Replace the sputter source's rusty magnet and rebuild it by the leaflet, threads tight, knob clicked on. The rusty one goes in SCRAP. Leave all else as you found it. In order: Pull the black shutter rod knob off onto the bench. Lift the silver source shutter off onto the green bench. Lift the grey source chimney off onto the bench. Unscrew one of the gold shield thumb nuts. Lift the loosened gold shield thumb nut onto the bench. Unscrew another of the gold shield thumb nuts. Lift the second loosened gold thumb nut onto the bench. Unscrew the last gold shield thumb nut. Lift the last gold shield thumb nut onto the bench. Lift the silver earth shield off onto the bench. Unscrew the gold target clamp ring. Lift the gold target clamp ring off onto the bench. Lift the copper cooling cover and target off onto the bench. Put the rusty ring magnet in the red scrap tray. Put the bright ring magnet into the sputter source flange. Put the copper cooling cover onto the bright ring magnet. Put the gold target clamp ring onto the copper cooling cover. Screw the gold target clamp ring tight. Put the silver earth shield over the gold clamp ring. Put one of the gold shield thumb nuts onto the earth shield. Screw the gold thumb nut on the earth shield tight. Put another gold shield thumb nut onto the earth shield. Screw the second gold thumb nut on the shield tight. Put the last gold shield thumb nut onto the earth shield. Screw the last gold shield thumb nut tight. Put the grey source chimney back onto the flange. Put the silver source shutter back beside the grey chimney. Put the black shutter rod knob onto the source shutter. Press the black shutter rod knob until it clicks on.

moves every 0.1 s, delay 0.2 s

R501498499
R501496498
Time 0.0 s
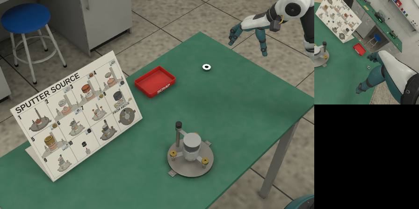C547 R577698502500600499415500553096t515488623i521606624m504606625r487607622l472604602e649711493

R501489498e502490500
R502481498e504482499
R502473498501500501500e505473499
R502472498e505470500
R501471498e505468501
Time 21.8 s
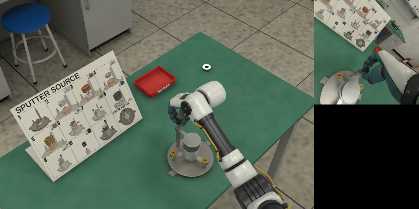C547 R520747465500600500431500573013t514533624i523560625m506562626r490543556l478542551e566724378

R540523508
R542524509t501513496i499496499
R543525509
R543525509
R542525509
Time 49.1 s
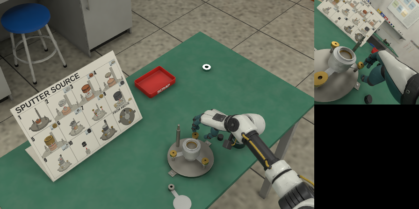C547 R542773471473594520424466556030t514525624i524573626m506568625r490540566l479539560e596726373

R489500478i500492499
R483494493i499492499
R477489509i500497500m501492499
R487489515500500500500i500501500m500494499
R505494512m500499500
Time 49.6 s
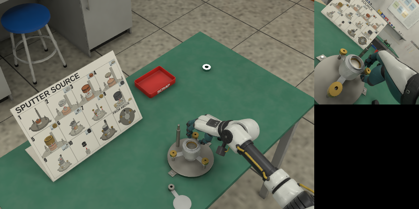C547 R534771465473594520424466556028t514525624i523566625m506570626r490540566l479539560e598730368

R511497513t499503500i500502500m500501500
R509498516t495504499
R511501507t493507499
R513504495500501500500t493510498
R509504491497505497500t496508499
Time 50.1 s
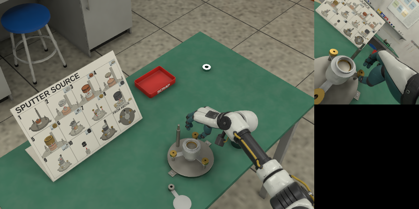C547 R536770472473594520425466556034t517519625i524568625m506568625r490540566l479539560e590727374

R501499493495510495500t500501500
R495497495493512494500t502498500
R494498496493513494500
R495498498493513494500t501498500
R496498498493513493500
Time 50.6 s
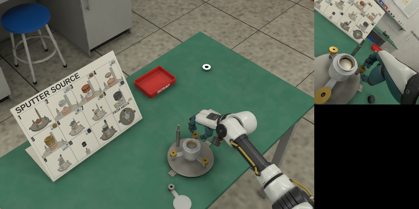C547 R538771470482597515431476569026t514526624i524568625m506568625r490540566l479539560e592729371

R496498498493513493500
R496498498493513494500t500504500i500496500m500495500
R495498498493513494500
R495498497493512494500i500495500m500495500
R497498497496507496500t500503500i500495500m500495500
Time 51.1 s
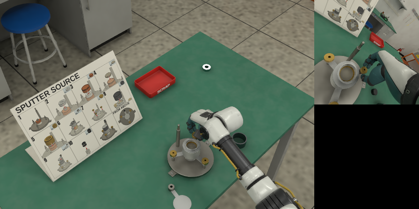C547 R537772469495600505448493585023t515527624i524566625m506566625r490540566l479539560e581731371

Rt500503500i500495500m500499500
R500498498500500499500t501500500i500499500m500498499
Rt501506499i499497499m500495498r500500499l500500499
Rt501512497i499494498m500492497r500500497l501500497
Rt502516495i499492497m499490496
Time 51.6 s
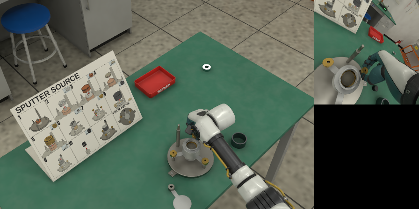C547 R536771469500600500456500590019t515529624i524563626m506564626r490540566l479539560e575731372

Rr500500497l501501497
R500498498t501516495i498491497m500489496r500500497
Rt501510497i499494498m500492497r500500497l500500498
Rt501511497i499493498r500500497l500500498
R500498498500499500500t501514496i498492498m500491497l500500498
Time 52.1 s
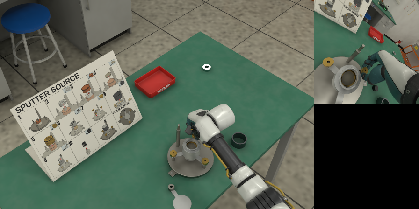C547 R536772469500600500455500589016t515531624i524562625m506562626r490540561l479540556e575731372

R500497498500494500500t501512496i498493498r500501497l500501498
R500497498500487500500t501514496i498492498l500501498
R500497498500475500500t501516495i499491497m500490496l500501498
R500497498500465500500r500501499
R500497498499460500500l500501499
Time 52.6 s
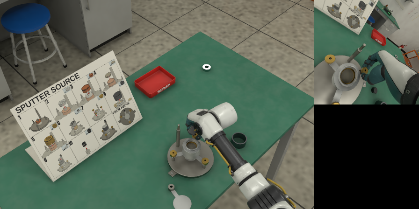C547 R536772469500600500444500583016t515531624i524562625m506563626r490541558l478541552e576730373

R500497498499461500500r500501499
R500495498500474501500
R500494497500489501500
R500493497r499501499
R500494498
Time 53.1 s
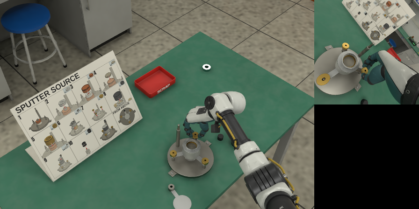C547 R536771469500600500408500539016t515531624i524561625m507562626r490542556l478542551e573718383

hold
hold
R500497498501500500500
R500499498t501512496i498494498m499492497
R500499497t500504499i499498499m500498499
R500499498t500499500i500501500m500501500
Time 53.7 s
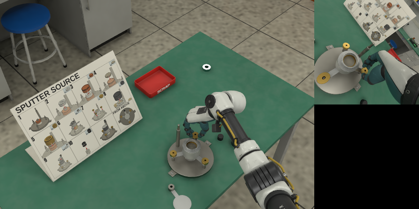C547 R536771469500600500408500538016t515531624i524561625m507562626r490543556l478542551e573717383

Rt500497500i501503500m500504500
Rt500496500i500505500m500505500
Rt500495500i500507500m500506500r500498504l501498503
Rt501498500i499504500m500503499r500499504l500499503
Rr500499507l501498505
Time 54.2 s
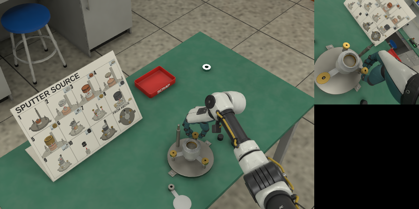C547 R536772469500600500408500538023t514527624i525564625m506566626r490543556l478542551e572717384

R500498497500503500500r500499505l500499503
R500498498500516500500m500499500r500499505
R501498498500530500500r500500502l500500502
R500498498500539500500r500500502
R499498498500542500500l501500502
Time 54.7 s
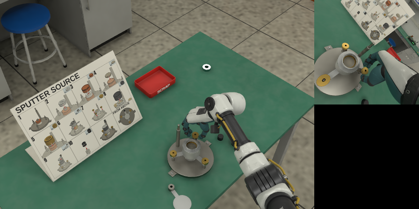C547 R536772469500600500411500546028t515525624i524568625m506569625r490540564l478539556e574720382

R498498498501538500500
R499498498501522500500l501500501
R500498499
Rl500500501
Rt500504500i500496500m500495500
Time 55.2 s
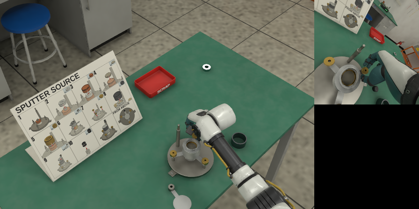C547 R536772468500600500455500589028t515525624i524568625m506568625r490540566l479539559e575731372

hold
Rt500504500i500496500m500495500
Rt500503500i500496500m499500500
Rt500503500i500496500
Rt500499500i500495500
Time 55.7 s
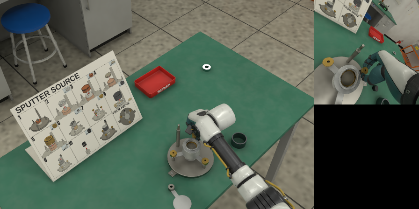C547 R536772469500600500455500589020t515529624i524564625m506564626r490540566l478539560e575731372

Rt500504499i499498499m501496499
Rt501511497i499496498m501493498r500500497l501500498
R500498498500499500500t501512497i499495498
R500497498500494500500i499494498m499494498r500500497l501500497
R500496498500485500500r500500497
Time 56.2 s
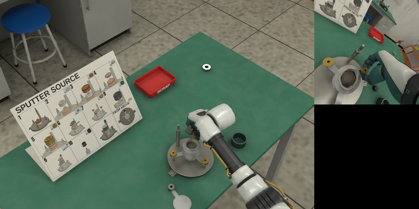C547 R536772469500600500455500589017t515530624i524562625m507563625r490540564l479539558e575731372

R500496498500472500500r500500497l501500498
R500497498500463500500t500511496m500493497r500500497l500500498
R500497499500460500500t500513496i499493498m500492497r500500497l500500498
R500496499500463500500t500515496i499492498m500491497l500500498
R500494498500476501500r500501497l500501498
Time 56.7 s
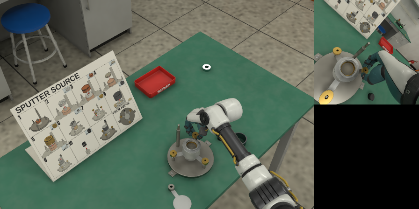C547 R536772469501600500422501562016t516531624i524562625m505563625r490540560l479539555e577726377

R500493498t500515495l500501498
Rt500516495
hold
Rr500502499l500501499
hold
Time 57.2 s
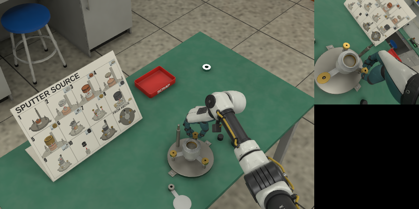C547 R536771469500600499408500538016t516531624i524561625m505563626r490541557l478540552e573717383

hold
R500497498
R500499498t500512496i499495498m500494497
R500499498t500504499i500498499m500498499
Rt500499500i500501500m500501500
Rt500497500i500503500m500503500
Rt500495500i500505500m500505500
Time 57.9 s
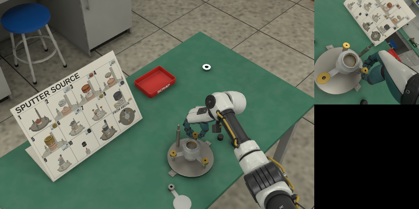C547 R536772469500600500408500538016t516530624i524561625m505563626r490542556l478541551e573717384

Rt499495500i500506500m500505500r500500503l500499504
Rt499498500r500499504l500499503
Rm501501500r500498507l501498506
R500498497500503500500l501499504
R500498498500516500500r499500503l500500503
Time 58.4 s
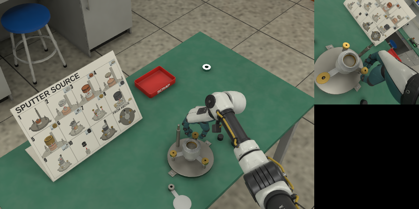C547 R536772469500600500408500538029t515525624i524568625m505569626r490542559l478541554e572717384

R500499498500530500500r500500502l500500502
R500498497501538500500r500500502
R499498497501541500500
R499498498501538500500
R499498499500523500500
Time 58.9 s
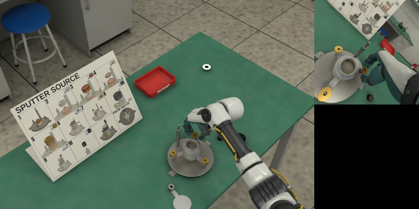C547 R536772469500600500427500569029t515525624i524569625m506569626r490540565l478539559e577726377

R500498500500508500500
R500498500
Rt500505500i499495500m500494500
hold
Rt500505500i500495500m500494500
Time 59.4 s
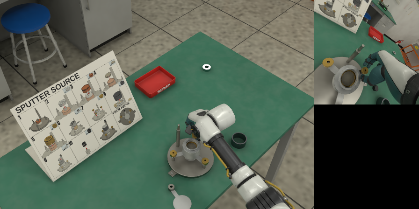C547 R536772469500600500456500590029t515525624i524569625m506569626r490541566l478539559e575731372

Rt500504500i500495500
R500498498t500499500i500495500m500499499
Rt500501500i500499500m500497499
Rt501509498i499498499m500494498
Rt501515496i499495498m499491497r500500497l501500497
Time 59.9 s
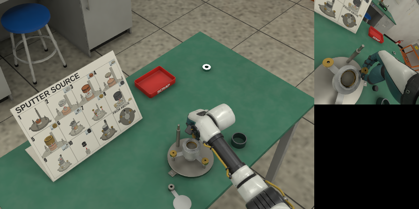C547 R536772469500600500456500590019t515528625i524562626m507564626r490541566l478539559e575731372

R500498498500498500500t502518494i499492497m499490496
R500497498500493500500r500500497
R500496499500485500500t501517495m500489496r500500497l501500498
R500496499500472500500i498492498l501501498
R500496498500463500500r500500497l500500498
R500497498500461500500l500500498
